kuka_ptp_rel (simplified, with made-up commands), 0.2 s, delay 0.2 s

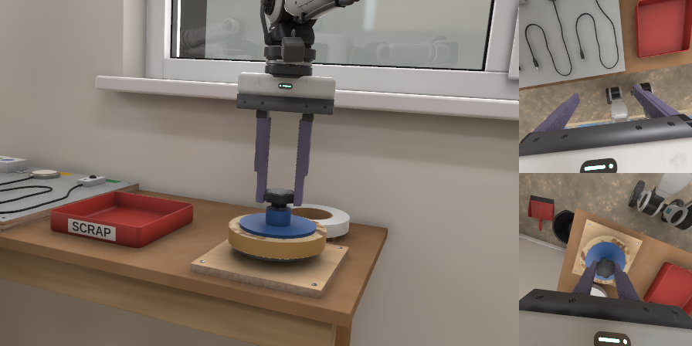R joints 98 59 -101 100 -86 85 28, 466 -317 101, 0 0 -100, -21 98 0, 41. L joints 93 51 -76 127 -79 101 -102, 341 185 180, 0 0 -100, 0 -100 0, 128. Torso joints 317. Base. Camera -161 -528 253, 92 36 -18, 37 -93 6

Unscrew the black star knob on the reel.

R: PTP_REL {A1 -0.90, A2 0.35, A3 1.30, A4 0.19, A5 -0.51, A6 0.46, A7 -23.58}
R: GRIP(31.1)
